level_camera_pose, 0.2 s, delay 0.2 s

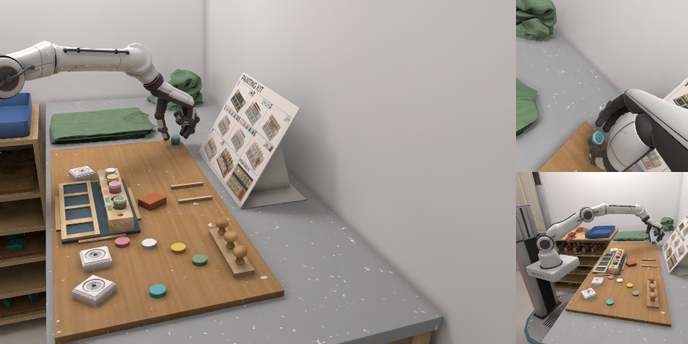R -254 562 1597, 0 100 0, 81 0 59, 44, tips 21 34 177, 34 99 178, 9 99 178, -14 57 94, -31 55 84. Base. Camera 1416, 2 40 92, 100 -4 0
R437641649500600500581500559044t500500500i500500500m500500500r500500500l500500500 B500500500

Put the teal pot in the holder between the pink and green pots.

R437643649500600500581500559044
